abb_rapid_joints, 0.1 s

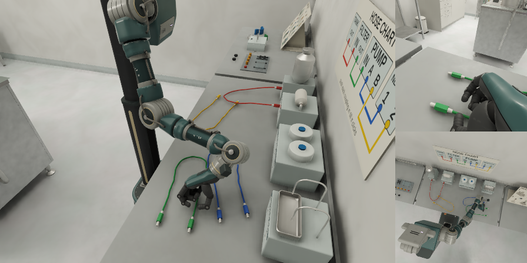R joints 18 19 11 69 -27 -115 159, 393 -502 31, 5 -51 -86, -100 -9 0, 11, tips 18 29 107, 17 66 108, 7 44 74, -10 40 66, -21 39 60. Torso joints 853. Base. Camera 544 -885 687, -25 73 -64, 95 32 -2
MoveAbsJ [18.3,19.3,11.0,68.8,-27.2,-114.6,159.0], vmax, fine, tool0;
g_MoveTo 11.1;
Set_thumb [17.6,28.6,106.7];
Set_index [17.4,65.8,107.6];
Set_middle [6.5,43.5,74.3];
Set_ring [-10.1,40.3,65.9];
Set_little [-21.1,39.1,59.6];
Set_torso [853.4];
Set_base [0.0,0.0,0.0];

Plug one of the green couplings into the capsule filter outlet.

MoveAbsJ [18.6,18.8,12.1,67.7,-28.4,-113.2,158.6], vmax, fine, tool0;
Set_thumb [17.6,28.5,106.7];
Set_index [17.5,65.8,107.8];
Set_middle [6.5,43.6,74.5];
Set_ring [-10.1,40.2,66.0];
Set_little [-21.6,39.2,59.0];
